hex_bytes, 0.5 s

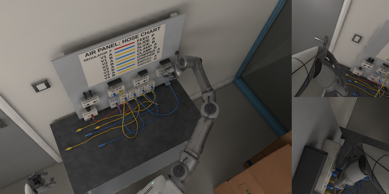R 156 1383 968, -84 53 -8, 50 83 26, 0, tips 18 40 122, 19 62 123, 7 48 68, -11 47 60. L -405 1149 245, 50 59 64, 82 -8 -57, 13, tips 16 -30 122, 18 -72 123, 7 -47 80, -11 -43 71. Base. Camera 1598, 2 87 50, 100 -2 0

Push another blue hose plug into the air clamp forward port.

800800800800800800FFF8078277F880A7D37E6800800800800800800800800800800800800DFD800800800800800800800800800800800800800800800
